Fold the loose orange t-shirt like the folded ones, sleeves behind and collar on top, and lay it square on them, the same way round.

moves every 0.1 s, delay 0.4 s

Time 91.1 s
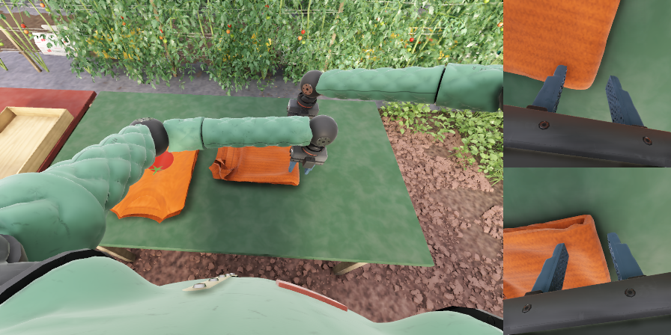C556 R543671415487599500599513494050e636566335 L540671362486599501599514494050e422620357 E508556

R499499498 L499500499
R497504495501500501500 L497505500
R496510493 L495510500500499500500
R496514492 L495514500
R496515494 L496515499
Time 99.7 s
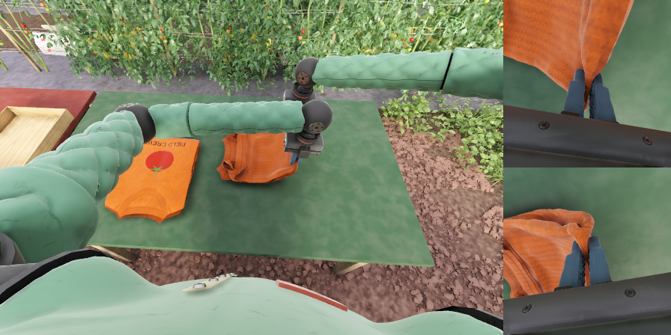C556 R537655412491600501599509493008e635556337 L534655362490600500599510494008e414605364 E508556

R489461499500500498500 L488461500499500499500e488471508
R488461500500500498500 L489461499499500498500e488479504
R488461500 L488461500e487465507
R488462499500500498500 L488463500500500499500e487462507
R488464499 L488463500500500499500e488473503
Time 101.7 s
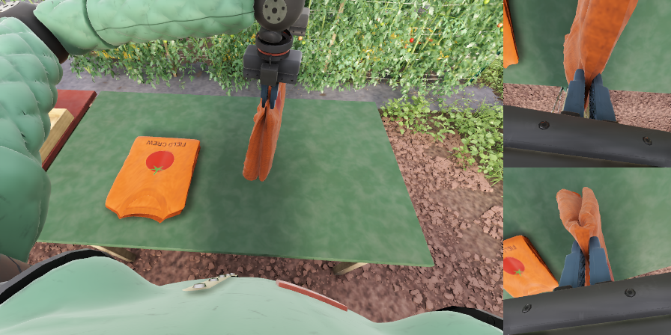C556 R520589405501600500596499473008e628520339 L507589357500600500596500473008e383554367 E508556

R507498473500516500500e510499493 L483497486500515500500
R507498472500516500500e510499493 L484498487500516500500
R508499471500516500500e511500492 L485499487500517500500
R508499470500516500500e513500491 L487499488500517500500
R508499468499517500500e512500491 L488499488500517501500
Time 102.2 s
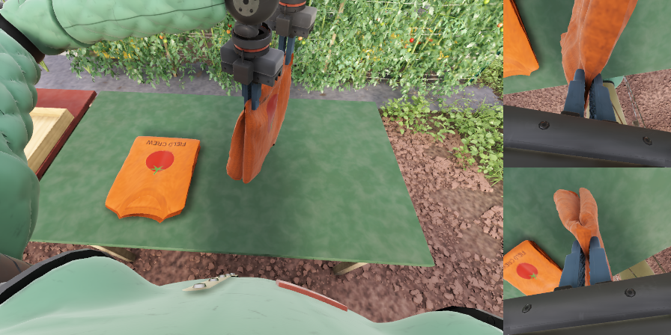C556 R522586393501600500586499449008e633515334 L496586350500600499586500450008e374553363 E508556

R508497468499517500500e511498491 L488498489500517501500
R508498467500517500500e512498490 L488499489500517500500
R507498466500517500500e510499491 L489499490500516500500
R505499466500517500500e511499491 L490499490500516500500
R504499467500516500500e509498492 L491498491500516500500
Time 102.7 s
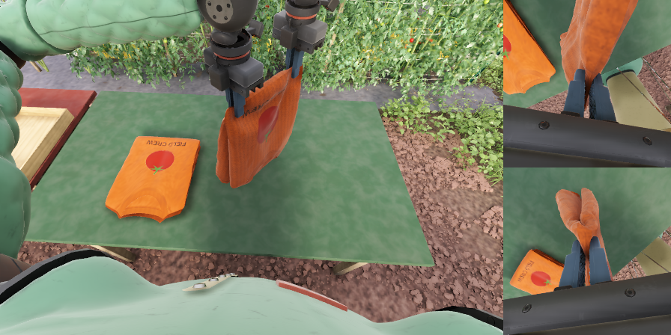C556 R526585378501600499567499426008e641512328 L489585345500600500567500426008e367554359 E508556

R504499468499516500500e509497492 L492498492500516501500
R503498468499516500500 L493498492500516501500
R503498469500515500500 L494499492500515500500
R502498469500514500500 L494499493500515500500
R501499470500514500500 L495498493500514500500
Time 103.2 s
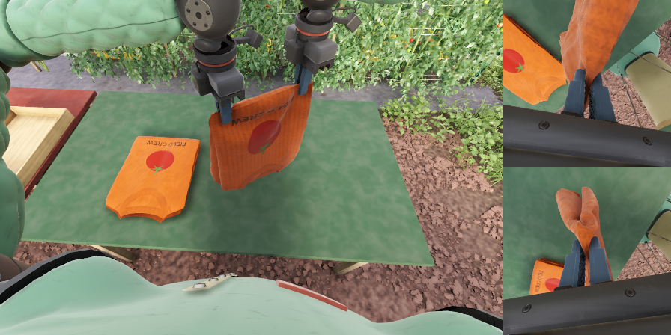C556 R528586362501600500542500409008e646509322 L483586341500600500543500410008e361554355 E508556

R500499472500513500500e503497496 L496498494500513500500
R500499474499512500500e502496497 L497499494500512500500
R499498476499511500500 L498499495500511501500
R499498479500510500500 L499498495500510501500
R500499480500509500500 L499499495500509500500
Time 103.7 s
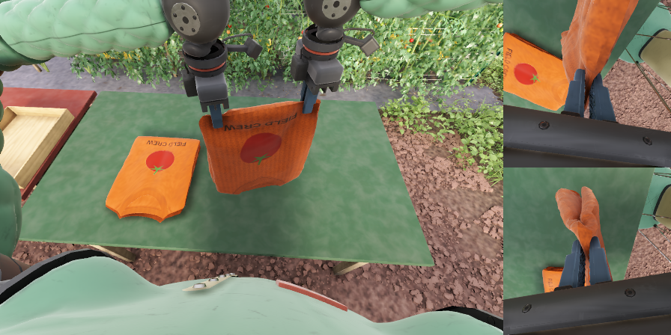C556 R529586346500600500517500401007e649507319 L480585338500600500517500402008e358555353 E508556

R500499483500507500500 L499499496500507500500
R499499486500506500500 L500498497500506500500
R499498491
hold
L500499498
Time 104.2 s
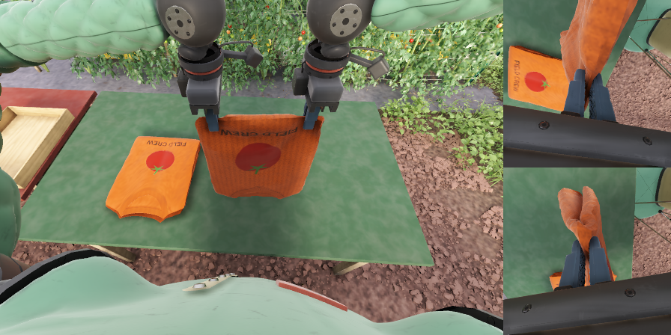C556 R528586336500600499500499400007e650505318 L478586336500600500500500400008e358556353 E508556

R501499499
hold
hold
L502498498
R501498498
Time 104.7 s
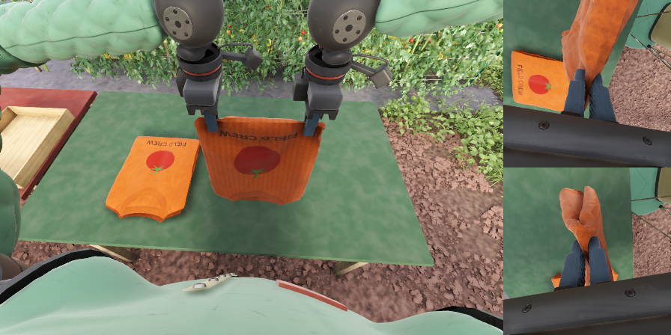C556 R528586333500600499495499400007e649504317 L478586336500600500495500400008e357556353 E508556

hold
hold
R501499499
hold
hold
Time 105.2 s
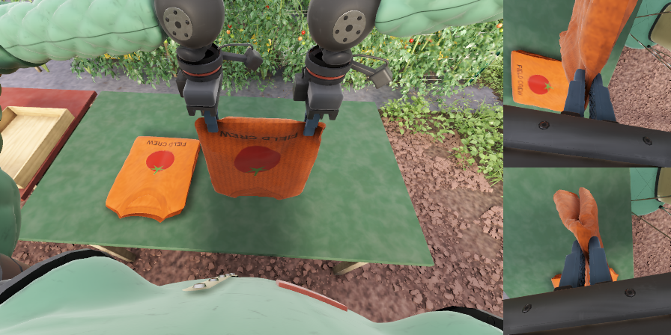C556 R528586333500600499495499400007e650504317 L478586335500600500495500400008e358556353 E508556

hold
hold
hold
hold
hold
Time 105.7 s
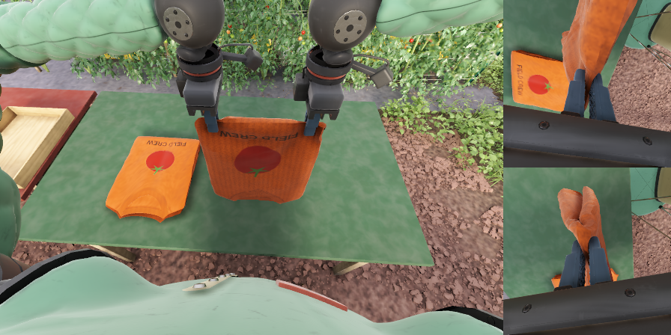C556 R528586333500600499495499400007e650504317 L478586335500600500495500400008e358556353 E508556

hold
hold
hold
hold
hold
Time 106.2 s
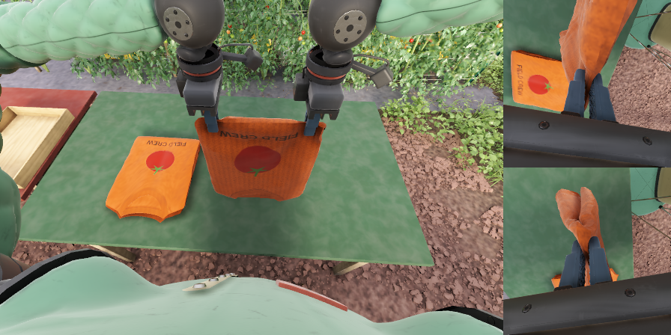C556 R528586333500600499495499400007e650504317 L478586335500600500495500400008e358556353 E508556

hold
B499502500
B498506500
R500498498500501500500 L500498498 B495513500
R498498498 B492521500
B489529499
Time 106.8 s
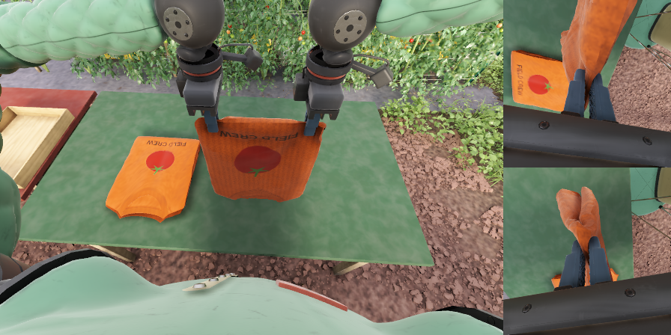C556 R528586333500600499495499400007e649504317 L478586335500600500495500400008e357556353 E508556

B486536499
B483543500
B482547500
B480551500
B479555500
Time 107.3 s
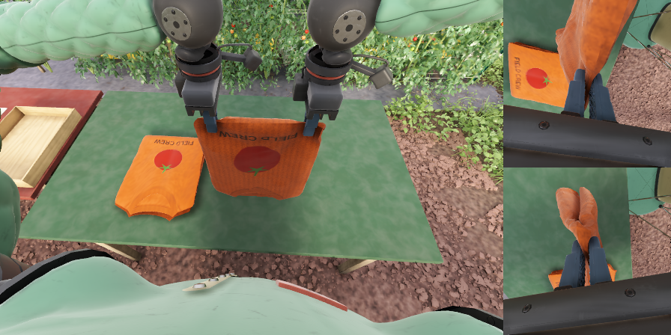C556 R527586332500600499494499400007e648504317 L477585335499600500495500400008e356556352 E508556

B478558499
B477561499
B476561500
B476561500
B478558500
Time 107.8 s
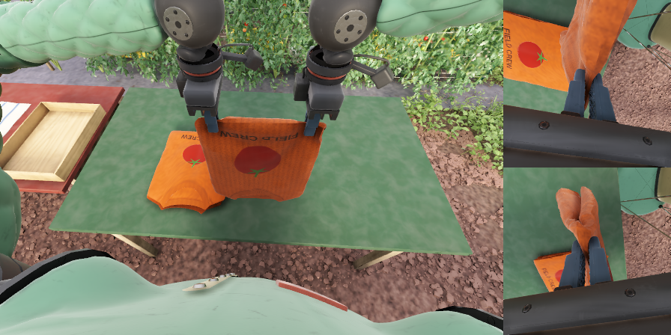C556 R528586333500600499494499400007e649504317 L478586335499600500495500400008e357556353 E508556

B480554500
B480552500
B482546499
B484542499
B486536500
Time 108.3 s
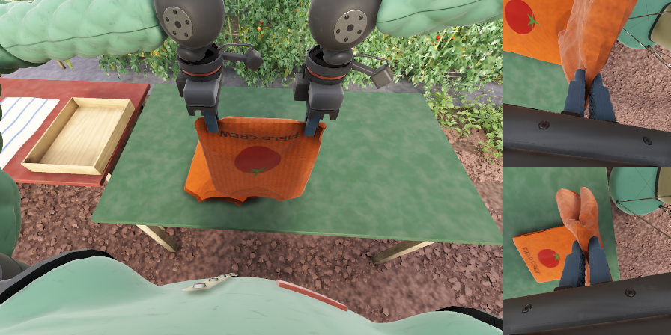C556 R529585333500600499494499400007e654504318 L479586335500600500495500400008e362556354 E508556

B489528500
B492520500
B495513500
hold
hold
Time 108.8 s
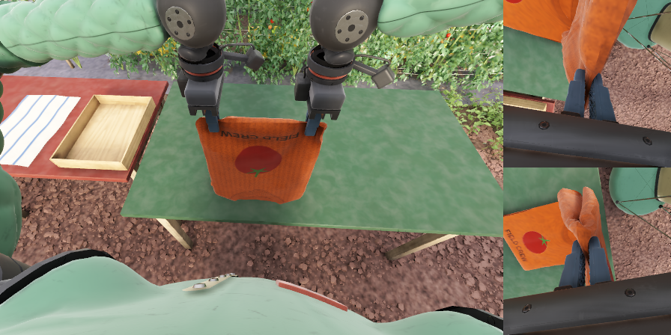C556 R529586333500600499494499400007e653504317 L479586335500600500495500400008e361556354 E508556

hold
hold
hold
hold
hold
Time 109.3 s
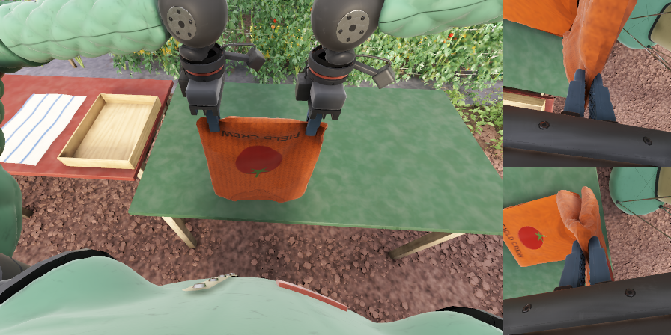C556 R529586333500600499494499400007e650504317 L479586335499600500495500400008e358556354 E508556

hold
hold
hold
hold
hold
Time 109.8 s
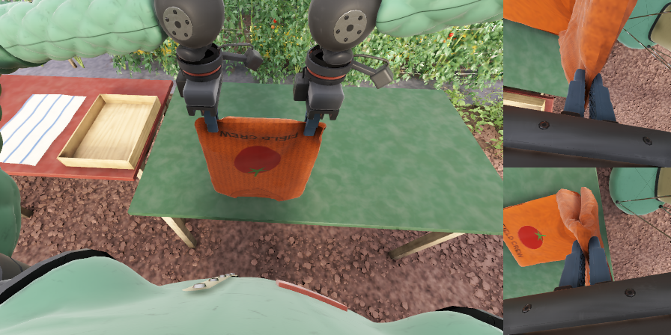C556 R528586333500600499494499400007e650504317 L478586335500600500495500400008e358556353 E508556

hold
hold
hold
hold
hold
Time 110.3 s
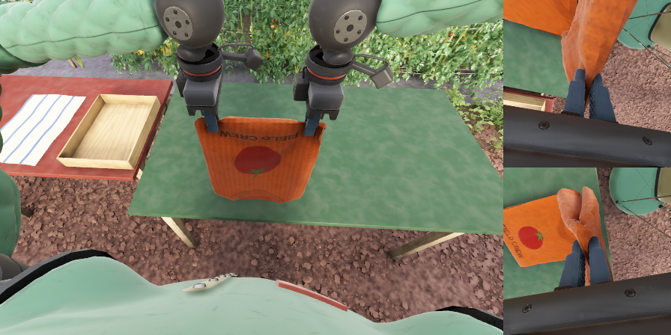C556 R528586333500600499494499400007e650504317 L478586335500600500495500400008e358556353 E508556

hold
hold
hold
hold
hold
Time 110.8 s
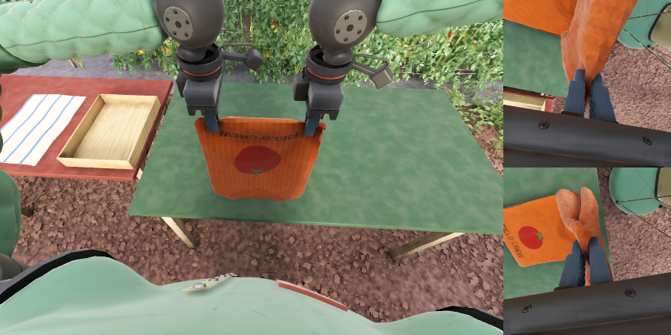C556 R528586333500600499494499400007e650504317 L478586335500600500495500400008e358556353 E508556

hold
R500502499 L501502500500501500500
R500505499501501500500 L501505501500502500500
R500507500 L500507502
R500507500 L500506501
R501508500 L501507501
R501509501 L501508501
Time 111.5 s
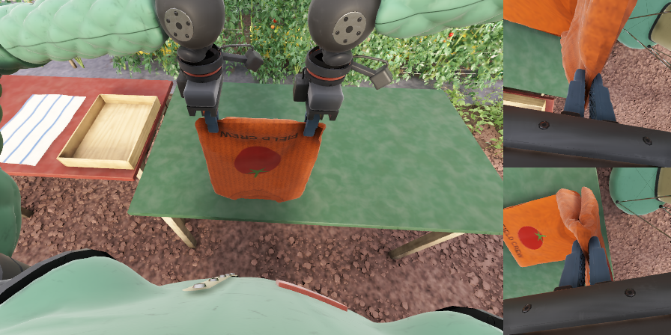C556 R528587333500600499494499400007e649505318 L478587336500600500494500400008e358557353 E508556

R501509502 L501510502
R500510504 L501510504
R500510509 L501510509
R501511514 L501510513
R501511517e500509505 L501511517
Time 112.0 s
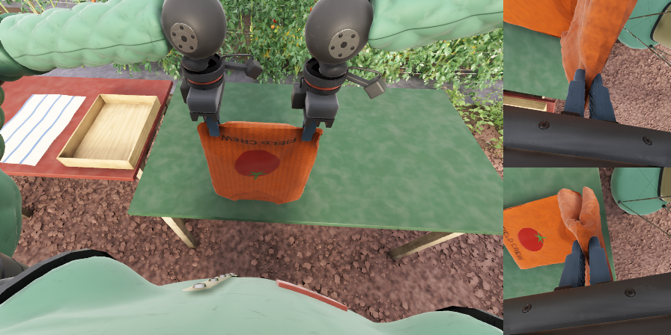C556 R528591334500600500493500400007e649507319 L478591337500600500494500400008e357559352 E508556

R501512517499500501500e499510505 L501512517499501500500
R501512518498500501500 L501512518498501500500
R502512518498500500500 L501512518498500500500
R502512519498500500500 L502512519497500500500
R502513519497500500500 L502513519497500500500
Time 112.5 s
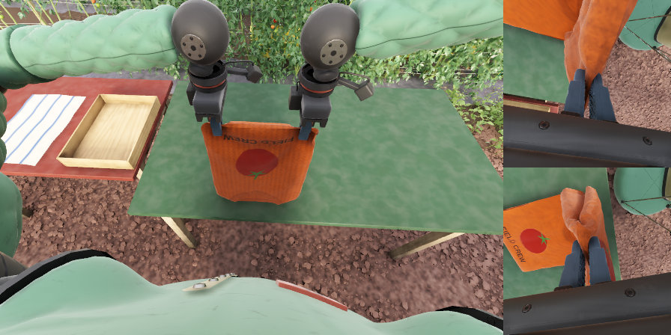C556 R528598342500600499493499400007e648512322 L479598345500600499493499400008e356564350 E508556

R502514519496500500500 L502513519497500500500
R502514520496501500500 L501514520496500500500
R501514520496501501500e494513509 L501514520495500500500
R501514520495500501500 L502514520495500501500
R501514520494500500500 L502514520495500501500
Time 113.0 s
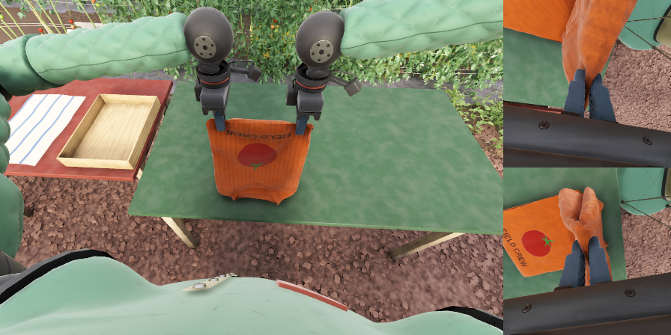C556 R529605351500600494494494400007e647517324 L479605354500600494493494400008e356567350 E508556

R502515520494500500500 L502515520494500500500
R502515521494500501500 L502515521494501500500e509507505
R501515520494500501500 L502514520494501501500
R501515520493500500500 L502514520493500501500
R502515519493500500500 L501515519493500500500
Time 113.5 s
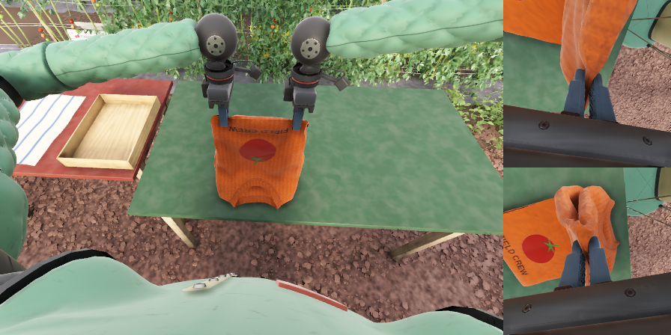C556 R530614363499599483494483402007e643525330 L480614367499598483494483402008e358572350 E508556

R502515520493501500500e484517514 L501515520493500500500
R501515520493501501500e485518513 L502515520493500501500
R501515519493500501500e483520514 L502515519493500501500
R502516519493500501500e482520514 L502515518493500500500
R502516518492500500500 L502515519492500500500
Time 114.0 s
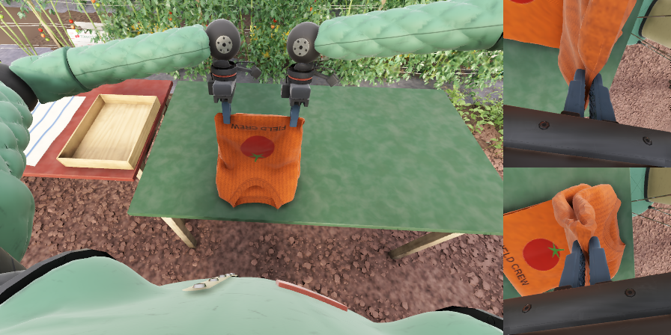C556 R530623374498595470494470405007e638533335 L480623378498595470493470405008e362576352 E508556

R502516518492500500500 L501516519492500501500
R501515518493500501500 L502515518493500501500
R502515517494500501500 L502515516494500501500
R502515516493500500500 L502515516494500500500
R501515515494500500500 L502514516494500500500
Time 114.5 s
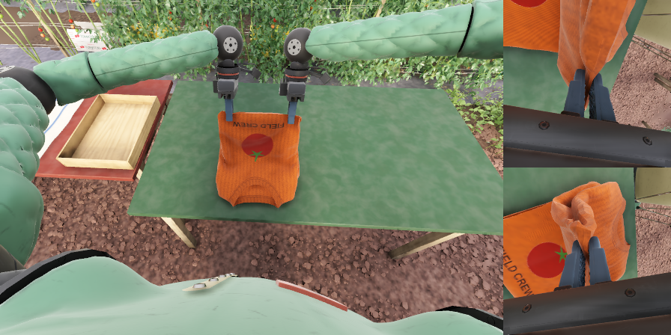C556 R531632385497590457494457410007e631541340 L481632388497590457494457410008e369581355 E508556

R502515516494500500500e476519513 L501514516494500501500e522506510
R502514515495500500500 L501514514494500501500e522499512
R502514515495500500500 L501514514495500500500e521493513
R501515513495500501500 L501514515495500500500e522497512
R501513513496500501500 L502513514496500500500
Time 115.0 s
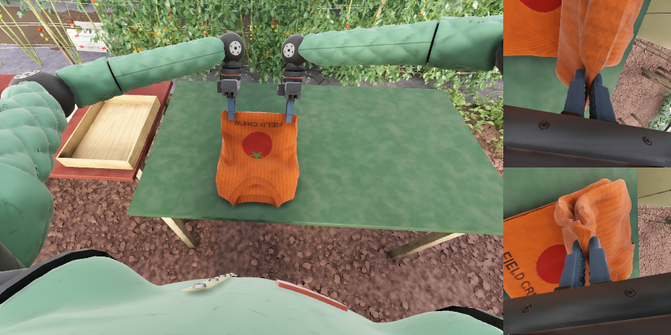C556 R531640393496585448494447415007e625548344 L481639396497585448494448415008e375584357 E508556

R501513513496500500500 L502513513497500501500
R501513512497500500500 L501512512497500501500
R501513512498500500500 L501512512497501500500
R502512511498500500500 L501512512498500500500
R502511511498500500500 L502512511499500500500
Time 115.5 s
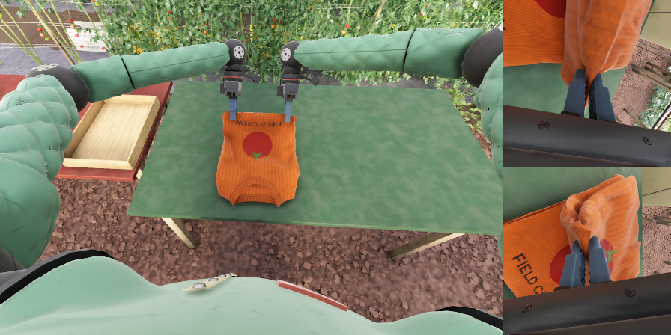C556 R531648402496579439495439421007e615557348 L482648405496579439495439421008e384584362 E508556

R501511511e474514508 L501511510499500500500
R501511510499500500500e474515508 L501511510
R502510509 L501510509
R501511508 L502510509
R501509509 L501508509
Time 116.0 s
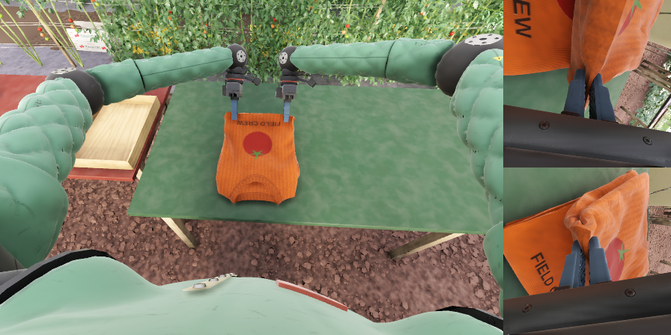C556 R532655408496577436495436423007e609562350 L482655411496577437495436423008e389586363 E508556

R501508508 L501508508
R501508507 L501507507
R501507506 L502507507
R502507506 L501507506e522502507
R502506506 L501506505e521503506
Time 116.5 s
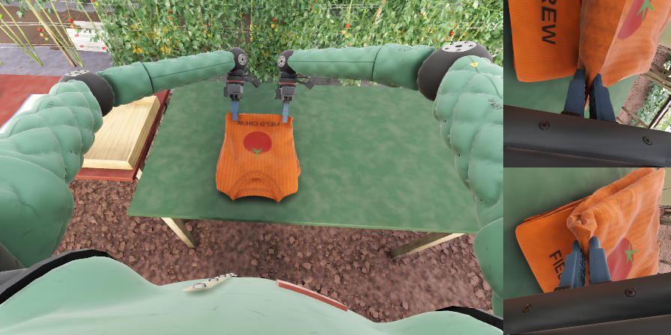C556 R532661413496577436495436424007e603566352 L482661416496577436495436423008e395589364 E508556

L501502503
R500500500
hold
hold
hold
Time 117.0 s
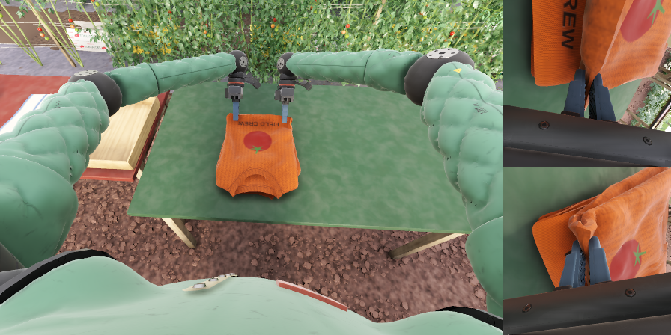C556 R532665417496577436495436424007e598570353 L483665420496577436495436423008e399590365 E508556

hold
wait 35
R500498500 L499498500499500501500
R499498502 L498498502
R499499503 L499499504
R500500504 L500499505
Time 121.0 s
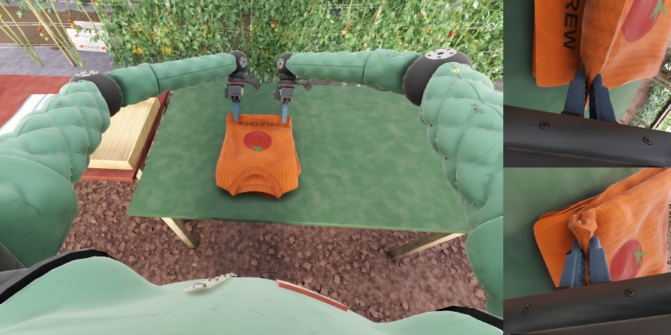C556 R532665417496577436495436424007e597571353 L483665420496577436495436423008e399590365 E508556

R501500504 L500499504
R501499503 L500498503
L500498501
hold
hold
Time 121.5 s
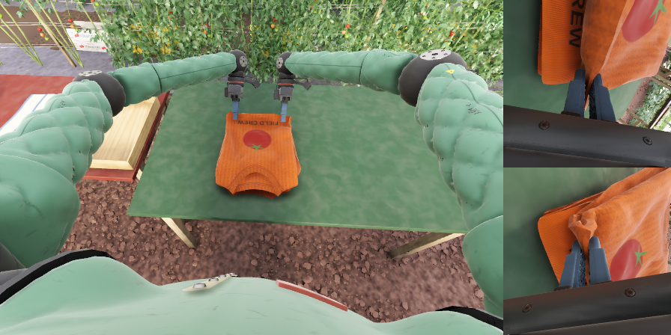C556 R532665419496577436495436424007e595571354 L482665422495576436495435424008e401590366 E508556

hold
L501499499
hold
R500498499500500500540 L501498499500500500540
R500497500501500500540 L501497500501500500540
R500495502501500500540 L502495501502500500540
R501494503502500499530 L502494503502500500526
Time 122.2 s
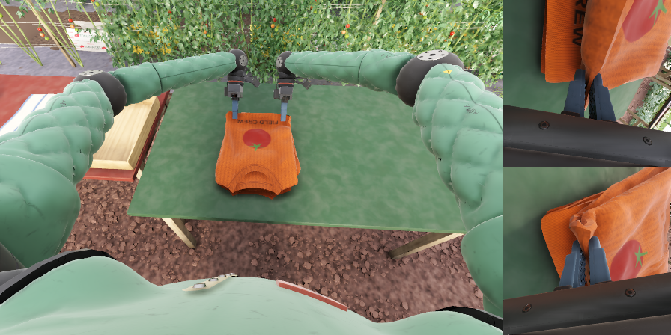C556 R532665420496577436495436424007e594572354 L482665423495576436495435424008e402590366 E508556

R501494504503500499500 L501493504503500499500
R502494505504500500500 L501493505503500499500
R501493506504500500500e485501504 L500493506504500500500
R501492507504500500500 L501493507504500500500
R501490508505500500500 L501491508505500500500
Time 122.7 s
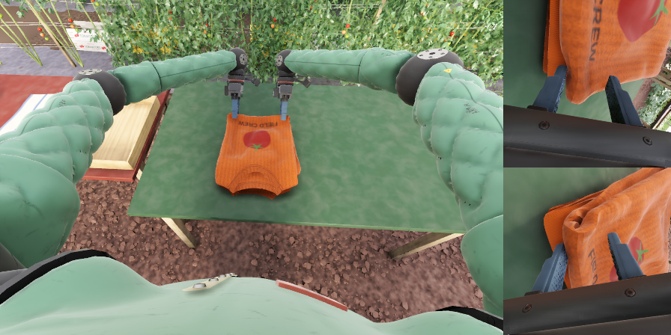C556 R531664421496578437495437423050e594571354 L482664424496578437495437423050e402589366 E508556

R502490509505500500500 L501490509506500500500
R501489510506500500500 L501488510506500500500
R501488510506500500500 L501487511506500500500
R502485511507500499500 L502485512507500499500e511491506
R502484512507500499500 L502485512507500499500
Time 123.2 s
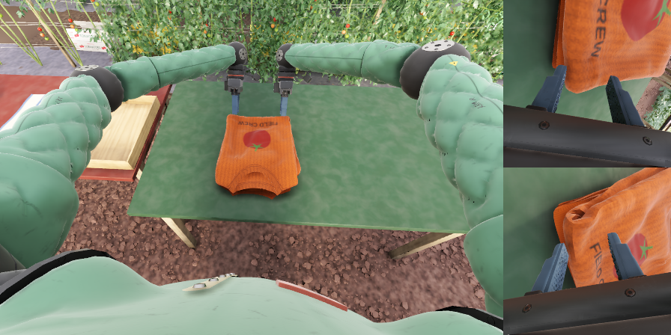C556 R532661426496583444494443418050e595566354 L482661429496582443494443418050e400586367 E508556

R502483514508500500500 L501483513507500500500
R502483514508500500500e488494504 L501482514508500500500
R502480514508500499500 L501480515508500500500
R501478515508500499500 L501479515509500499500
R501483512507500500500 L502482512507500499500
